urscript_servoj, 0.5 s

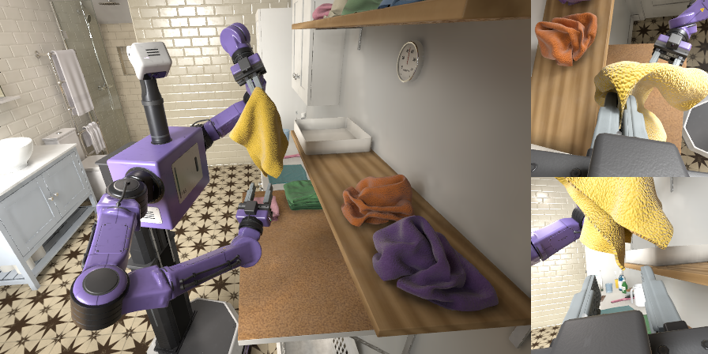R joints 76 71 84 124 48 -56 -127, 405 -69 1212, 3 92 38, 99 -8 11, 46. L joints 116 28 130 98 55 129 130, 392 32 1470, 45 -46 -77, -89 -19 -41, 8. Torso joints 838. Base. Camera 573 -786 1647, -18 86 -47, 98 19 -3
servoj([1.3180, 1.2324, 1.4668, 2.1566, 0.8304, -0.9833, -2.2123]) # right
rq_move(130) # right
servoj([2.0277, 0.4850, 2.2771, 1.7068, 0.9602, 2.2452, 2.2607]) # left
rq_move(234) # left
set_torso([0.838])
set_base([0.000, 0.000, 0.0000])

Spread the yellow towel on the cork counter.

servoj([1.3129, 1.0702, 1.5392, 2.1670, 0.9323, -0.8135, -2.4434]) # right
servoj([2.0273, 0.4845, 2.2781, 1.7062, 0.9609, 2.2454, 2.2622]) # left
rq_move(241) # left
set_base([0.000, 0.000, -0.0002])
